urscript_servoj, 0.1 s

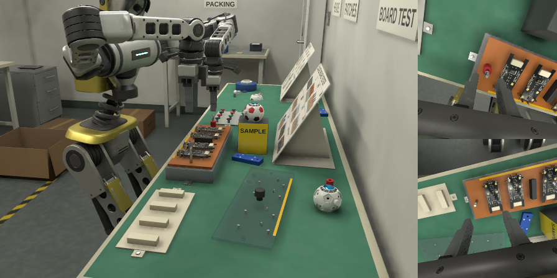R joints 123 47 -109 115 -68 86 52, 380 -179 1011, 0 0 -100, -20 98 0, 51. L joints 110 42 -109 129 -81 77 -78, 325 130 926, 0 0 -100, 32 -95 0, 30. Torso joints 368. Base. Camera 834 -1162 1291, -36 87 -33, 93 38 0
servoj([2.1390, 0.8278, -1.9084, 2.0143, -1.1896, 1.5000, 0.9085]) # right
rq_move(137) # right
servoj([1.9275, 0.7333, -1.9044, 2.2456, -1.4197, 1.3367, -1.3683]) # left
rq_move(186) # left
set_torso([0.368])
set_base([0.000, 0.000, 0.0000])

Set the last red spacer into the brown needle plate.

servoj([1.9495, 0.7385, -1.8784, 2.2415, -1.3795, 1.3627, -1.3789]) # left
set_base([0.000, 0.000, -0.0004])
